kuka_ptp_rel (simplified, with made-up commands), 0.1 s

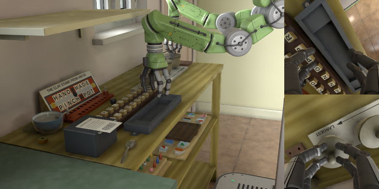R joints 7 -8 72 50 117 152 44, 516 -252 117, 0 0 -100, 42 91 0, 16, tips 19 -16 147, 18 16 146, -18 17 147, -18 -17 146. L joints 28 -36 79 68 122 146 59, 383 358 79, 0 0 -100, -82 57 0, 73, tips 19 45 146, 18 -44 146, -18 -44 146, -18 45 146. Torso joints 699. Base. Camera -61 1462 453, 39 -87 -31, -91 -40 -3

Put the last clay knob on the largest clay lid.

R: PTP_REL {A1 -0.01, A2 -0.03, A3 -0.10, A4 -0.20, A5 0.68, A6 -0.81, A7 0.69}
R: GRIP(17.0)
L: PTP_REL {A1 -0.01, A2 0.08, A3 -0.20, A4 0.05, A5 0.11, A6 -0.14, A7 0.12}
L: GRIP(73.8)
